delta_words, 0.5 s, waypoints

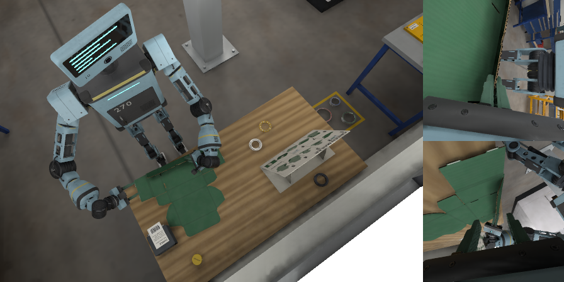R -514 1293 247, 55 60 58, -52 -29 80, 50. L -250 1389 443, -76 58 29, -30 -71 64, 3. Base. Camera 1435, -7 93 37, 100 7 0

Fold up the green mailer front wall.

R right 12 down 5 away 5 tipaway 22 cw 11 tipleft 10 L left 2 up 18 away 18 tipnear 12 cw 1 tipright 4 close 3 B500500500
